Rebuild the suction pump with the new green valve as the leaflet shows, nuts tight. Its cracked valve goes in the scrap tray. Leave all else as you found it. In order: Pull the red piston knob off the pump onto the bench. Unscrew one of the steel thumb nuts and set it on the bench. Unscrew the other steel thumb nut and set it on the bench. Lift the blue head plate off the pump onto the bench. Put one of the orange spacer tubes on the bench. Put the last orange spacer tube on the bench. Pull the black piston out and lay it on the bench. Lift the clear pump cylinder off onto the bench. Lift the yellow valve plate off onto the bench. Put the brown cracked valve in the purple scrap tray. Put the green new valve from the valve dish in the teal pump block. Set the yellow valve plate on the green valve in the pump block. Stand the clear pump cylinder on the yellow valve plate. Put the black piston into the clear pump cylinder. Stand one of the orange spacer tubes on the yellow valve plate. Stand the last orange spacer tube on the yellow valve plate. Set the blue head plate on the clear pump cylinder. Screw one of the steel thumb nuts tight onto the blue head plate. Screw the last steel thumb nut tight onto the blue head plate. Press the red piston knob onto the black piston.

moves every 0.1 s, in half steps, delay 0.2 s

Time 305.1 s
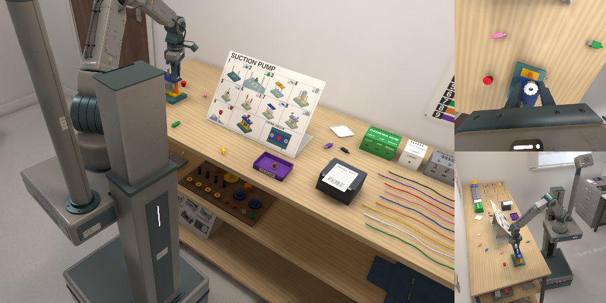C538 R456661580500600499489499401035e421558514

R500500500500382500500
R500500500500382500500
R500500500502382502500
R500500500502382502500
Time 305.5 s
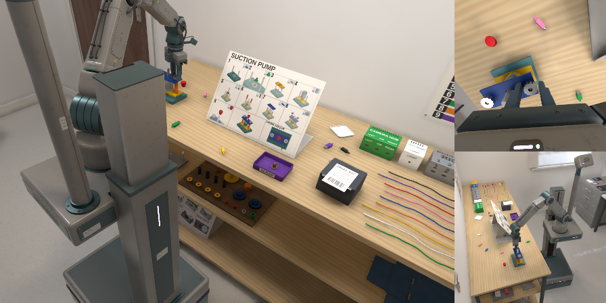C538 R456661580500600499570499429035e428557511

R500500500500382500500
R498498500500384500500e535502488
R500500500502384502500
R502500498502382502500
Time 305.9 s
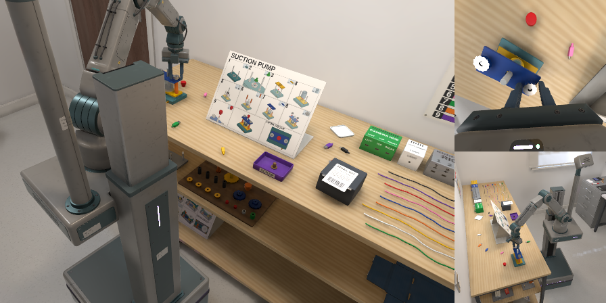C538 R456661580500600499600500509035e434557509

R500500500500382500500
R498500500500382500500
R500500500502382502500
R500500500502382502500
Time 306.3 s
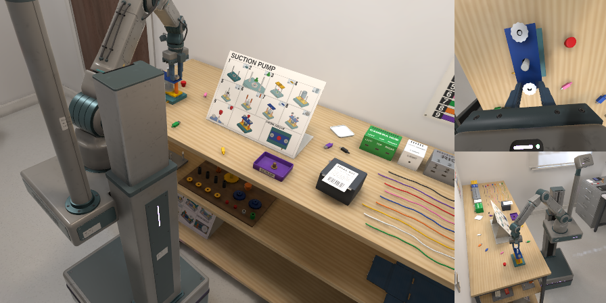C538 R456661580500600498556501583035e442557506

R500500500502382500500
R500500500502382500500e539512489
R500500498500384502500
R500500498500384502500
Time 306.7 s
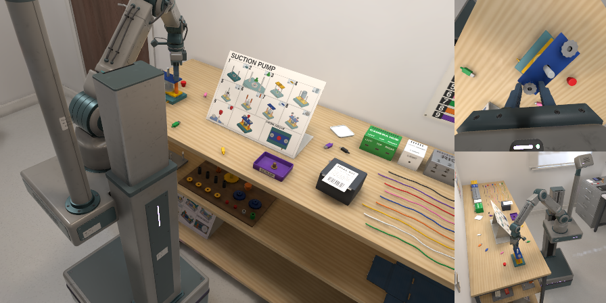C538 R456661580500600499471501596035e449559504

R498500500502382500500
R500498500502382500500
R502498500502412502500
R500500500500460502500
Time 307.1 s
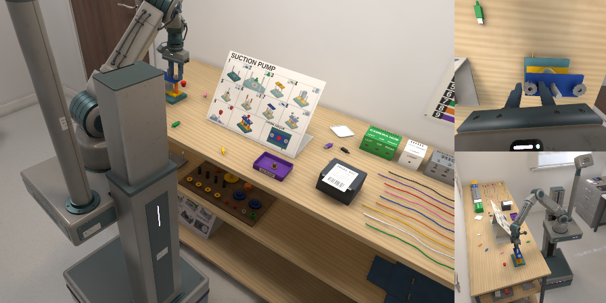C538 R456661580500600499408500539035e457562502

hold
hold
R500500500500502500465
hold
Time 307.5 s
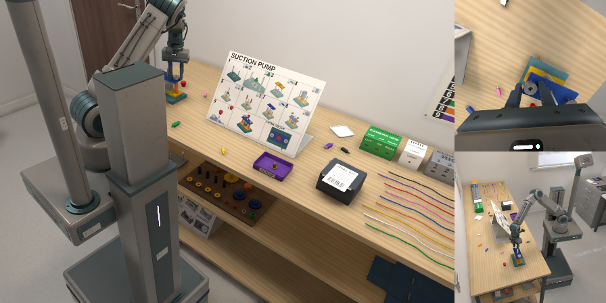C538 R456661580499600499401499511035e460564502

hold
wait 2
R500500500500530500500
R500502500500578498500
R500502500498608498500
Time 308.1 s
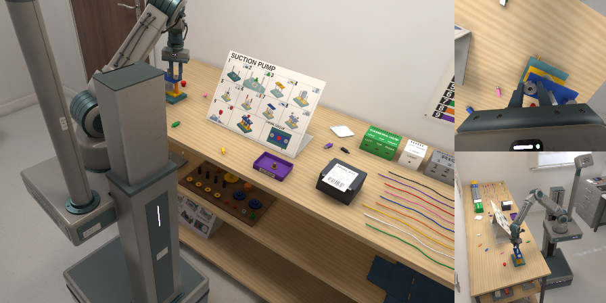C538 R456661580499600499401499511026e460564502

R500502500498616498500e470486509
R500502500498618498500
R500502500498618498500
R500502500496618497500
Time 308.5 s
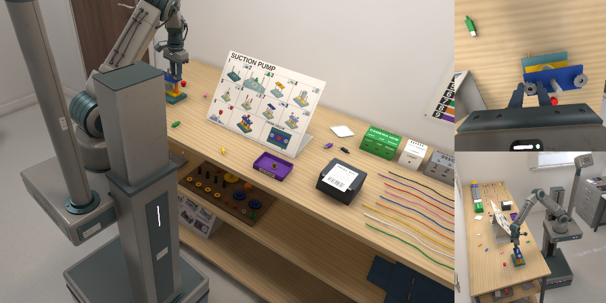C538 R456661580499600499432500573026e454561503

R500502500496618497500
R500502500498618498500
R500502500498618500500
R500502500498618500500
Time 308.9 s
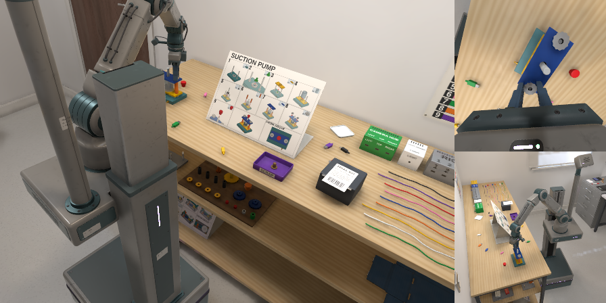C538 R456661580499600499513501599026e446558505

R500502500496618499500
R500502502496618499500
R500502502498618500500e475500512
R500502502498618500500
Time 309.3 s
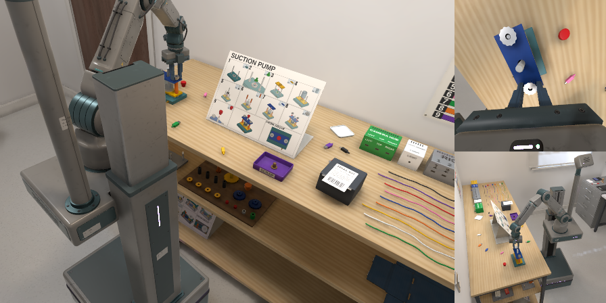C538 R456661580500600499585501552026e439556507

R500502502498618500500
R500502502498618500500
R500502502498618498500
R500502502498618498500
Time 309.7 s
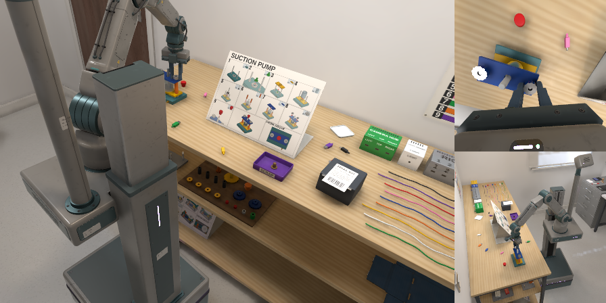C538 R456661580499600499594500467026e433556509

R500502502498616498500
R500502502498616498500
R500502502498618498500
R500504502498618500500e473508511
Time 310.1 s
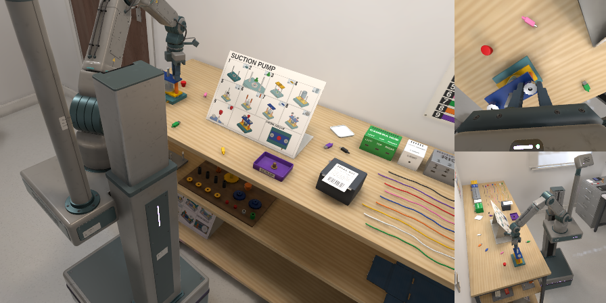C538 R456661580499600499535499406026e425557512

R500504502498618500500
R500504502498618500500
R500504502496618499500
R500504502496618499500
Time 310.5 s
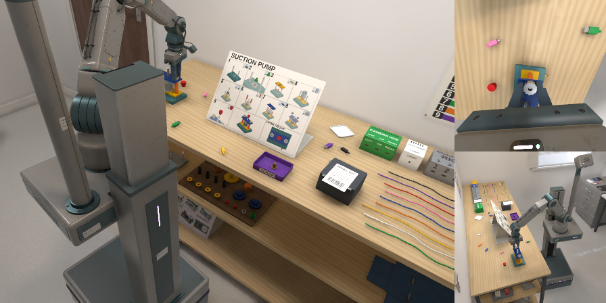C538 R456661580499600500449499414026e419558514

R500504502498618500500
R500504502498618500500
R500504502498616500500
R500504502498586500500e480512510
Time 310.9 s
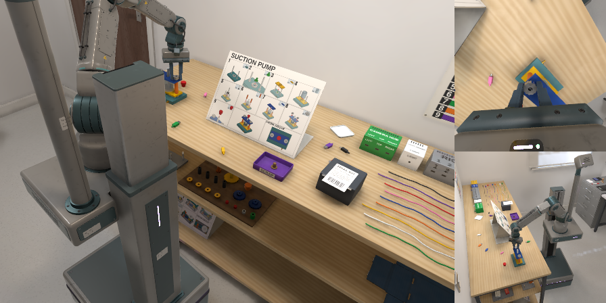C538 R456661580499600499401499485026e411561517

R500504502498540500500
hold
hold
R500500500500500500500
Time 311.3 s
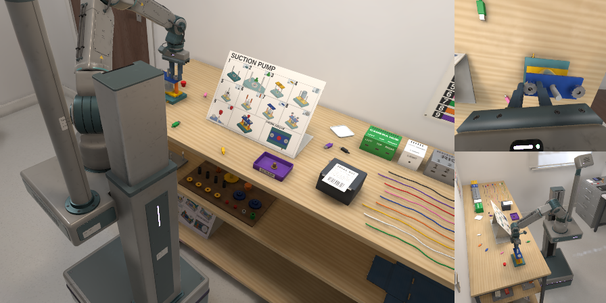C538 R456661580499600499410500544026e407563519

hold
hold
hold
R500500500500498500510
R500500500500500500509
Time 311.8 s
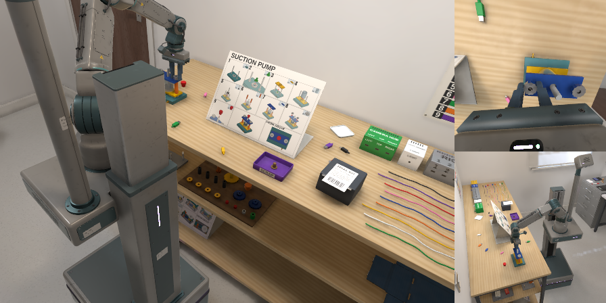C538 R456661580499600499411500545026e407563519

R500500500500500500500
hold
R500500500500494500500
R500502500500454500500
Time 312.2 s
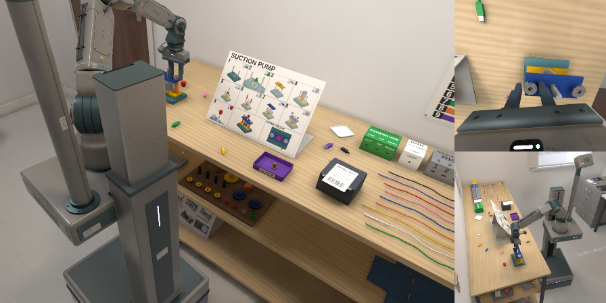C538 R456661580499600499411500545035e407563519

R500502502500410500500
R502502500502388500500
R500500500502382500500
R500498500502382500500
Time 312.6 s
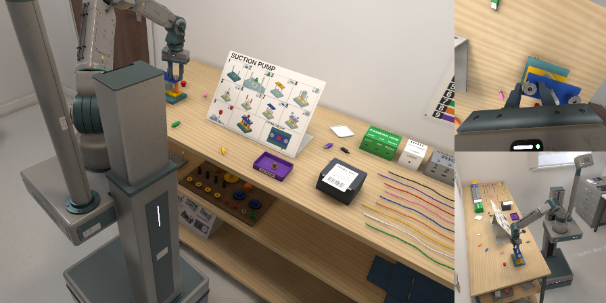C538 R456661580499600498401500513035e409562518

R500500500502382502500
R500500500500382502500
R500500500500382500500
R500500500502382500500
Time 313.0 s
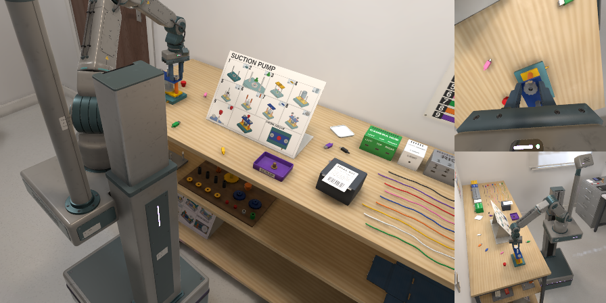C538 R456662580499600499427499431035e416559515

R500498500502382502500e539492485
R500498498502382502500
R500500498502384500500
R498500500500384500500
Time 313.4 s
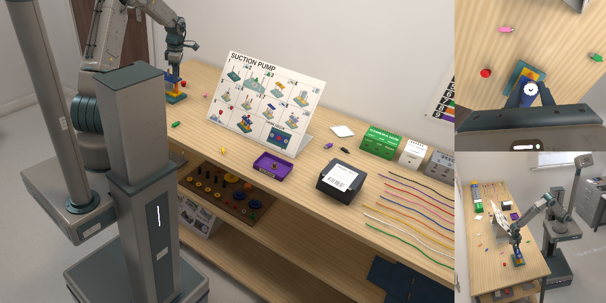C538 R456662580500600499507499400035e423557513

R500500500500382500500
R502500500500382502500
R500498500502382502500
R500500500502382500500
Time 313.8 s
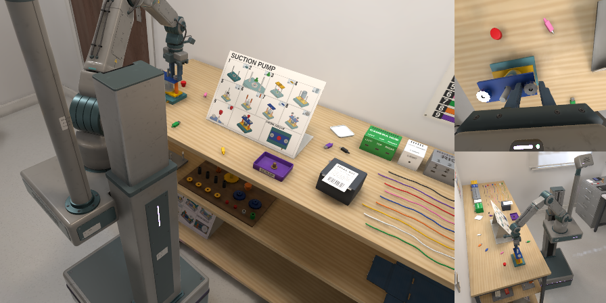C538 R456662580500600499582499442035e430557510

R500500500502382500500e537502489
R500500500500382500500
R500500500500382500500
R498500500500382502500
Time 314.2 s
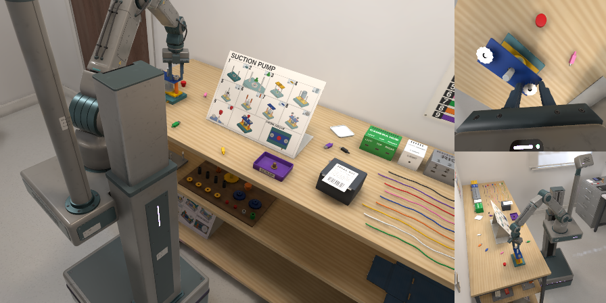C538 R456662580500600499596501527035e437557508

R500500498500384502500
R502500498502384502500
R500498500502382500500
R500498500502382500500e539512489
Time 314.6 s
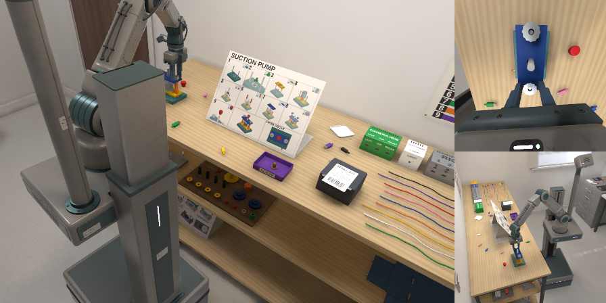C538 R456662580499600498541502591035e444558506

R500500500500382502500
R500502500500382502500
R498500502502382500500
R498500500502382502500
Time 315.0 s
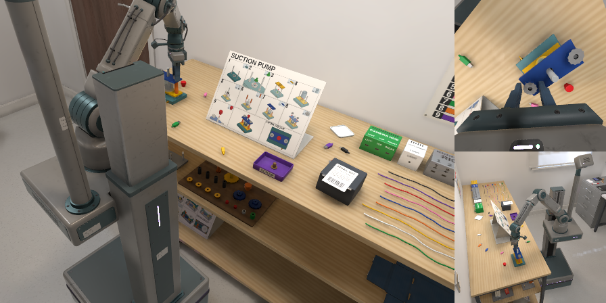C538 R457661580499600498455501589035e452560504

R502498498502388502500
R502500500502428500500
R500500500500472500500
hold
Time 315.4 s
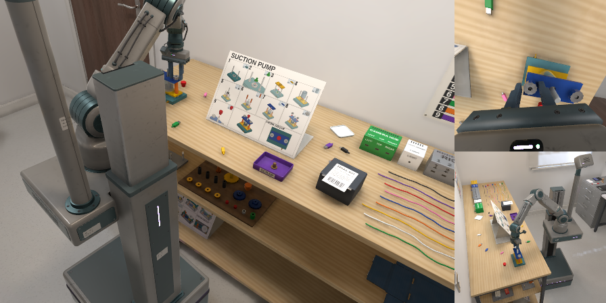C538 R456661580499600499403500523035e459563502

hold
R500500500500502500465
hold
hold
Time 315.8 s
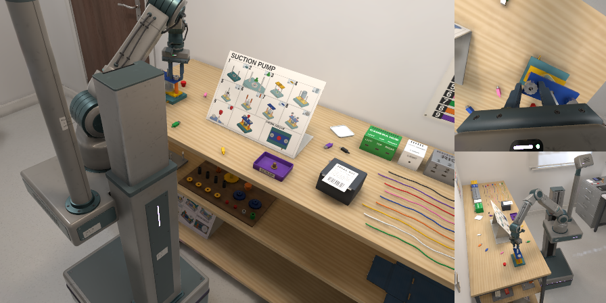C538 R457661580499600499401500511035e460564502

hold
R500500500500504500500
R500500500500542500500
R500500500500586498500
R500500500498608498500e470486507
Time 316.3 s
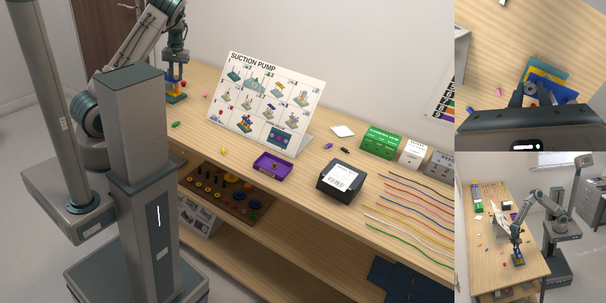C538 R456661580499600499401500512027e460564502

R500500500498612498500
R500500500498612498500
R500500500498612498500
R500500500498614498500
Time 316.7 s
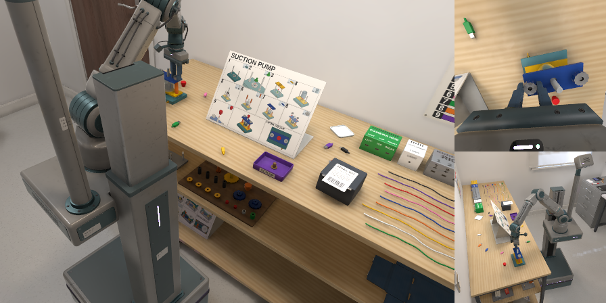C538 R456661580499600499434500575027e454561503

R500500500496614499500
R500500500496612499500
R500500502498612500500
R500500502498612500500
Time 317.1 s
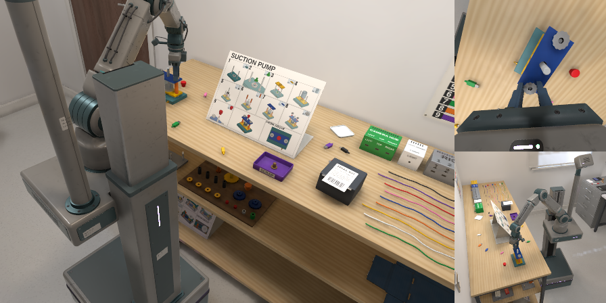C538 R457661580499600500513501599027e446558505

R500502502498612500500e473498511
R500502502498614500500
R500502502498614500500
R500502502498612500500
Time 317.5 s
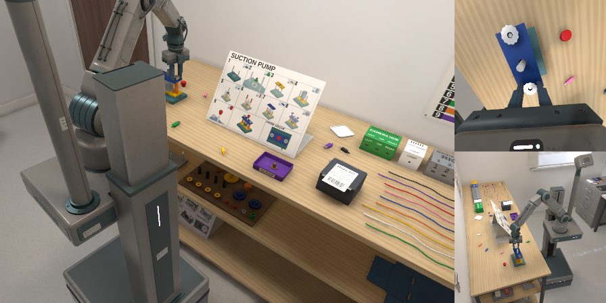C538 R456661580499600499583501556027e439557507

R500502502498612500500
R500502502498612500500
R500502502498612500500
R500502502498612498500e475502512
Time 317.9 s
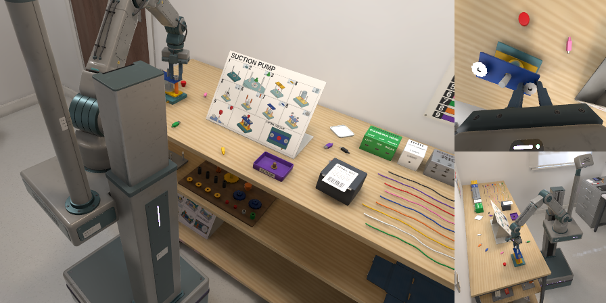C538 R456661579499600499597500475027e433556509

R500502502498614498500
R500502502498614498500
R500502502498612500500
R500502502498612500500
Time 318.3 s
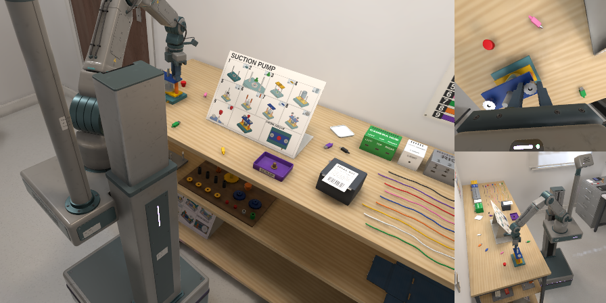C538 R456661580499600499546500411027e427557511

R500502502498612500500
R500502502496612499500
R500502500496610499500
R500502500498592500500
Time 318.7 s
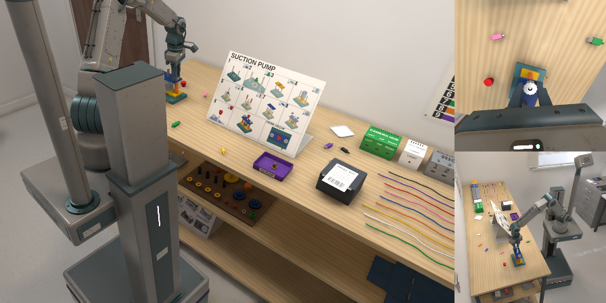C538 R456661580499600500464499407027e420558514

R500502500498568500500
R500502500498546500500
R500500500500490500500
hold
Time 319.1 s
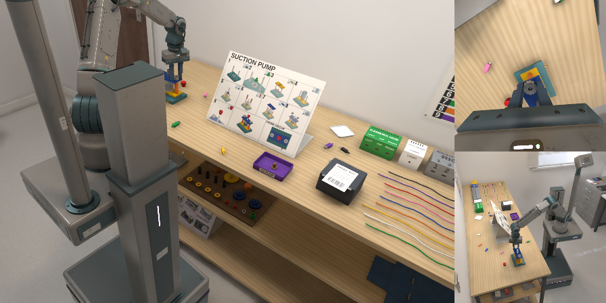C538 R456661580499600499414499449027e414560516

hold
hold
hold
R500500500500498500512
